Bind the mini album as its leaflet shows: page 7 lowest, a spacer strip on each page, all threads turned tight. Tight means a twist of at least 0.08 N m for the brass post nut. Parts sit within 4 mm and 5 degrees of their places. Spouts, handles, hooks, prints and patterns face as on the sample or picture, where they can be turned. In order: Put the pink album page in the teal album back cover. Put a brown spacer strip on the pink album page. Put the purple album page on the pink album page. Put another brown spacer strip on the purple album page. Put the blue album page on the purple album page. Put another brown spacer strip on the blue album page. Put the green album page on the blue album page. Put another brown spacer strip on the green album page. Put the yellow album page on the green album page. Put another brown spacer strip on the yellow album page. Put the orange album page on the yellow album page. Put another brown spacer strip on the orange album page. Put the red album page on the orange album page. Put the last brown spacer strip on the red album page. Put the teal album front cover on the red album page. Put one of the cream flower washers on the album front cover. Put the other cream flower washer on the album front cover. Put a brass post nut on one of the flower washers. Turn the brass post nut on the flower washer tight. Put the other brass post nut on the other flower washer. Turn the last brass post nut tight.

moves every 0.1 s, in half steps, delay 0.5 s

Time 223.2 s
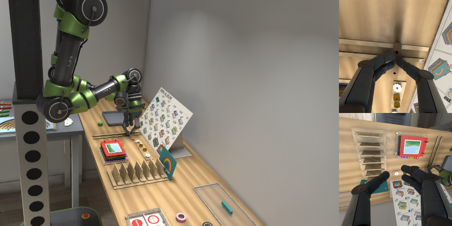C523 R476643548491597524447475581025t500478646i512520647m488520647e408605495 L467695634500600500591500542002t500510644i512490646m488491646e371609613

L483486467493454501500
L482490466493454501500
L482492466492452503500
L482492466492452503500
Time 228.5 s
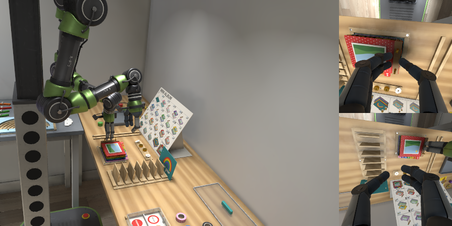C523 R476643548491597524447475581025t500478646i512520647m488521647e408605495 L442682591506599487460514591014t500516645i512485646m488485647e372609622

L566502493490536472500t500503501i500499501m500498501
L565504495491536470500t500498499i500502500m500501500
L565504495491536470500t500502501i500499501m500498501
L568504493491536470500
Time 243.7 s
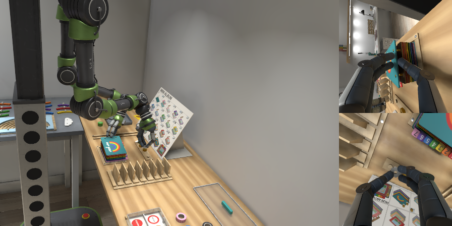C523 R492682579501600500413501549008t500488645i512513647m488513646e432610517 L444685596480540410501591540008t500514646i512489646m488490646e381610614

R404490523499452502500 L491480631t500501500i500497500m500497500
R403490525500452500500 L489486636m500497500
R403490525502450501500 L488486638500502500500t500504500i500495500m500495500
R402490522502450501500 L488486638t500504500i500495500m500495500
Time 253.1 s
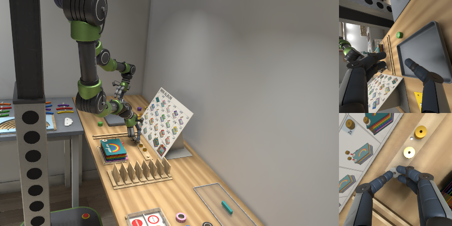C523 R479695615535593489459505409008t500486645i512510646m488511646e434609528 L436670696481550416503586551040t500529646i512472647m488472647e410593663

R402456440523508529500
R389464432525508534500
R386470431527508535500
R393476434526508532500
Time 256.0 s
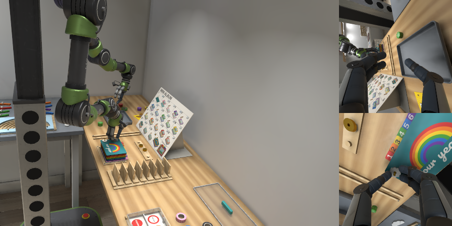C523 R451686594502599511449510415018t500481645i512516646m488517646e426607492 L436670696480550416503586551040t500529646i512472647m488472647e410593663

R503468503t500497500i500507501m500504500
R508456516498502499500i500503500
R521460543496502500500i500501500m500502500
R536476575493504501500
R549494601492506503500
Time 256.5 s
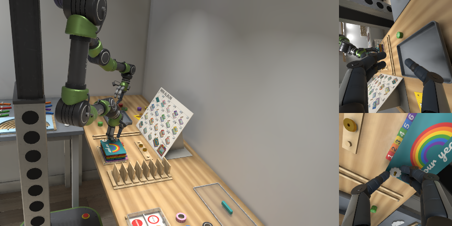C523 R451685594502599511449510415024t500479645i512520647m488520647e426607492 L436670696480550416503586551040t500529646i512472647m488472647e410593663

R556506614490508502500
R556508614490508502500
R554508609491506501500
R546506593493506501500
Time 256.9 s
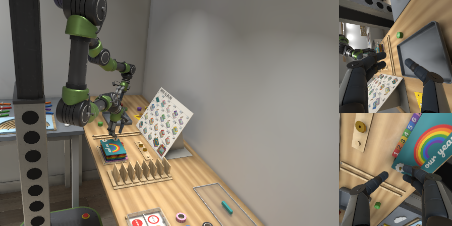C523 R453679598502600509448509415030t500476645i512524647m488523647e426608494 L436670696481550416503586551040t500529646i512472647m488472647e410593663

R535504571494504500500
R522500546
R510500522498502499500
hold
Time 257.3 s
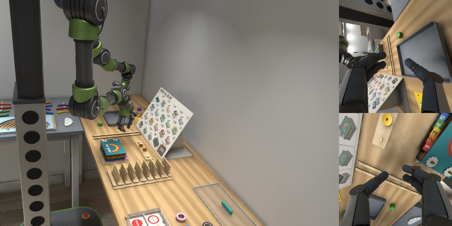C523 R463680618500600503445503417030t500476645i512523647m488523647e431610515 L436670697480550416503586551040t500529646i512472647m488472647e410593663

hold
hold
R499496497 L499496497
R499488497e500490500 L499488497e502486505
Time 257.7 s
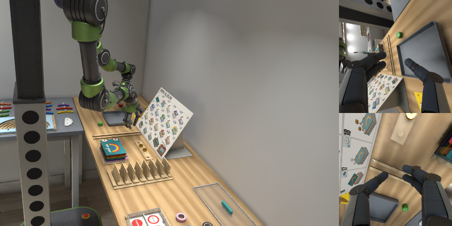C523 R469681630500600499443500418030t500476645i512523647m488523647e435608533 L436670697480550416503586551040t500529646i512472647m488472647e410593663

R499476497e502478501 L499476497e502474505
R499468497e501468503 L499466497e502464505
R499472497e501472503 L499470497e502468505
hold
hold
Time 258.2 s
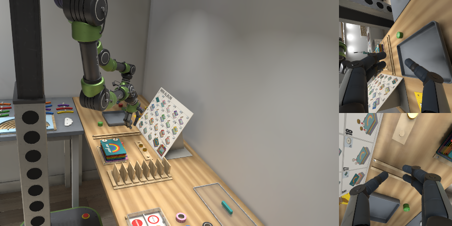C523 R469681630500600499442500418030t500476645i512523647m488523647e436608534 L436670696480550416503586551040t500529646i512472647m488472647e410593663

hold
hold
B500493500
B500479499
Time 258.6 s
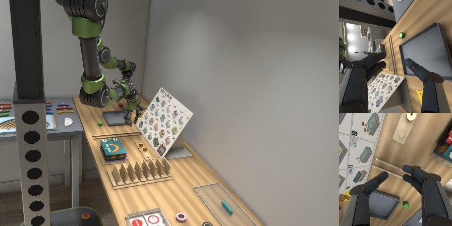C523 R469677630500600500442500418030t500476645i512523647m488523647e436604534 L436665697481550416503586551040t500529646i512472647m488472647e410589663

B500462499
B500450499
B500444499
B500444498
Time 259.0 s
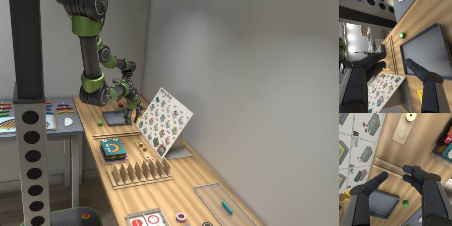C523 R469676630500600500442500418030t500476645i512523647m488523647e436603534 L436665697480550416503586551040t500529646i512472647m488472647e410588663

B500450499
B501462499
B500478500
hold
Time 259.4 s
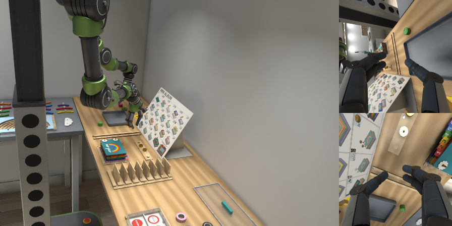C523 R474676618500600499442499418030t500476645i512523647m488523647e441603521 L442665685481550416504586550040t500529646i512472647m488472647e415589650

hold
hold
hold
hold
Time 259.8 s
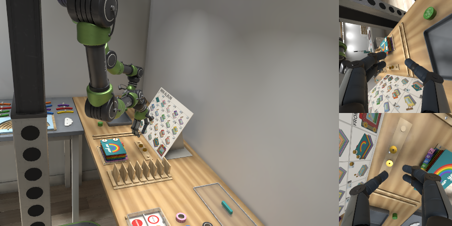C523 R484676596500600500442500419030t500476645i512523647m488523647e450603502 L452664663480551416503586551040t500529646i512472647m488472647e425588632

hold
R500498494
hold
hold
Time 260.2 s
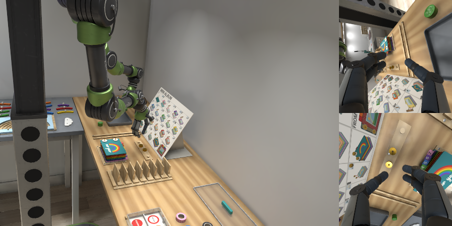C523 R484676597500600499442500419030t500476645i512523647m488523647e451603501 L452665664480550416504586551040t500529646i512472647m488472647e425588630

hold
hold
hold
R505514504
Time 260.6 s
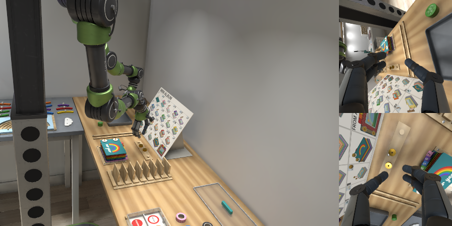C523 R484676596500600500442500419030t500476645i512523647m488523647e451603500 L452665662480551416504586551040t500529646i512472647m488472647e425589629

R511530515
R514552528
R516564530
R510562522
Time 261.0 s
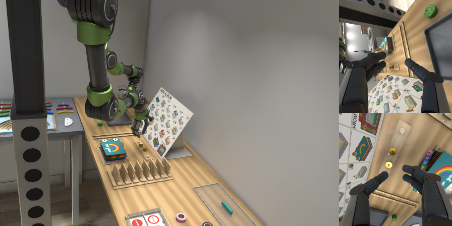C523 R484676597500600499442500419030t500476645i512523647m488523647e451603501 L452665663480550416504586551040t500529646i512472647m488472647e425588630

R507548509503500499500
R502528501
hold
hold
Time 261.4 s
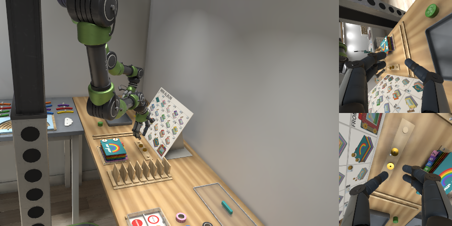C523 R485681599500600499442499419030t500476645i512523647m488523647e452602505 L452665663480550416504586551040t500529646i512472647m488472647e425588630

hold
hold
R497514503
R494528504
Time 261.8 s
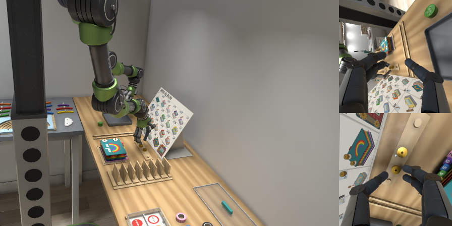C523 R487690602500600500442500419030t500476645i512523647m488523647e454600511 L452665663480550416504586551040t500529646i512472647m488472647e425589630

R493534501
R496528500499500502500
R496516498
hold
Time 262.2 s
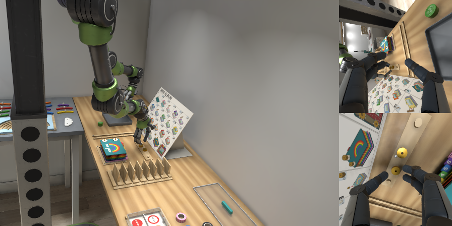C523 R487690602500600500442500419030t500476645i512523647m488523647e454600511 L452665663480550416504586551040t500529646i512472647m488472647e425588630

hold
Rt500504500i500495500m500496500
Ri500494500m500495500
Rt500504500m500495500
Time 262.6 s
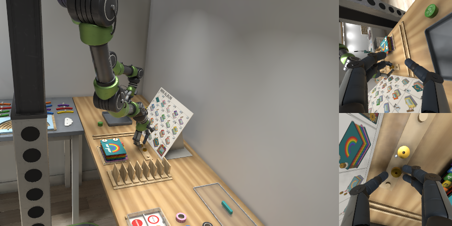C523 R486695603500600500442500419030t500476645i512523647m488523647e455598515 L452665663480550416504586551040t500529646i512472647m488472647e425588630

Rt500504500i500494500m500495500
Rt500504500i500494500m500495500
Rt500504500i500494500m500495500
Rt500499500i500499499m500495500
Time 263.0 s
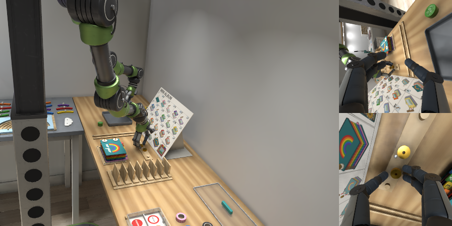C523 R486696603499600500442499419029t500476645i512522647m488522647e455598516 L452665663480550416504586551040t500529646i512472647m488472647e425589630

Rm500497500
Rt500506498i500493498m500496499
Rt500513496i500490497m500494497
Rt500513496m500494497
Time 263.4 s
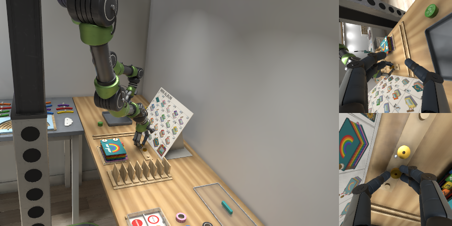C523 R486696603499600500442499419018t500481645i512516647m488516647e455598516 L452665663480550416504586551040t500529646i512472647m488472647e425588630

Ri500491497m500493497
hold
Ri500490496
hold
